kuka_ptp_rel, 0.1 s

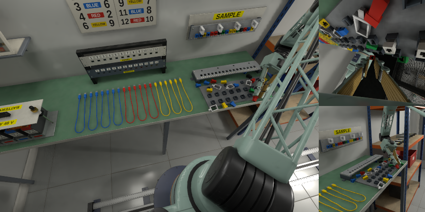R joints 49 67 75 -4 100 -23, 433 -502 906, -62 63 -47, -55 -78 -31, 20. Torso joints 163. Base. Camera 48 195 1579, 53 -12 -84, -22 -98 0

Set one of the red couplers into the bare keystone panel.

PTP_REL {A1 -0.98, A2 -1.41, A3 1.09, A4 -0.49, A5 -1.22, A6 -3.05}
GRIP(13.1)
